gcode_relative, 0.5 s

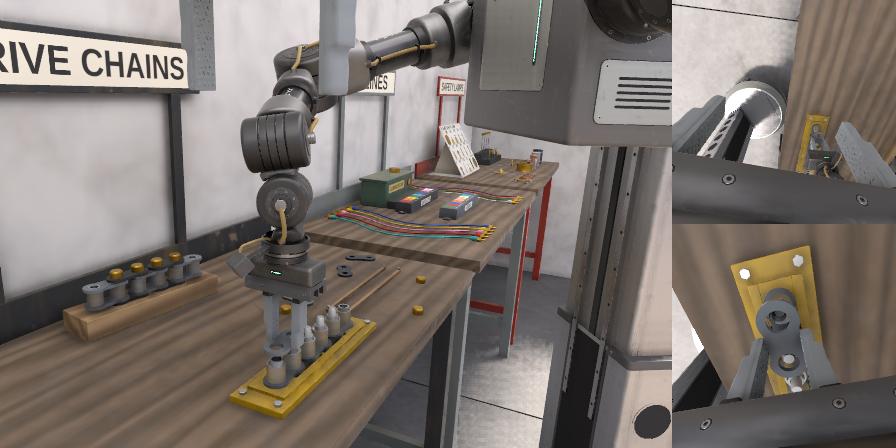R 458 50 83, 0 0 -100, 84 -55 0, 32. L 481 380 448, -1 0 -100, 77 -64 0, 110. Base. Camera 470 760 440, -11 -96 -25, -99 11 3

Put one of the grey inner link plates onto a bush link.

T1 G91 G1 X0.7 Y-0.6 Z-11.4 A0.0 B0.0 C0.0 S0.0
